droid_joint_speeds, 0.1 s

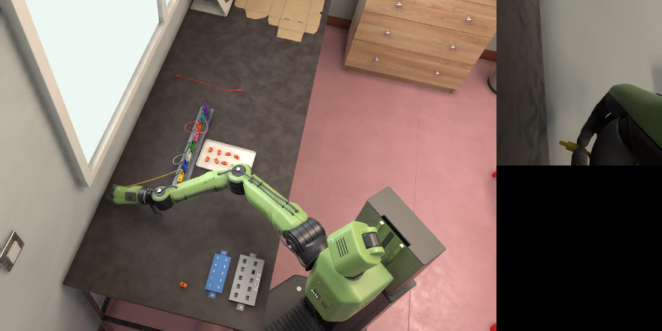R joints -5 75 74 -35 33, 466 -767 46, 6 -82 -57, 93 -16 32, 0, tips 18 38 106, 19 56 108, 6 45 63, -10 43 55. Torso joints 496. Base. Camera 656 184 1669, -35 -41 -84, -83 56 7

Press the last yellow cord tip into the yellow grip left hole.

[0.36, -0.21, 0.31, -1.14, -0.51, 1.00, 0.000, 0.000, 0.000, 0.000, 0.000, 0.000, 0.000, 0.000, 0.000, 0.000, 0.000, 0.000, 0.001, 0.000, 0.000, 0.00]
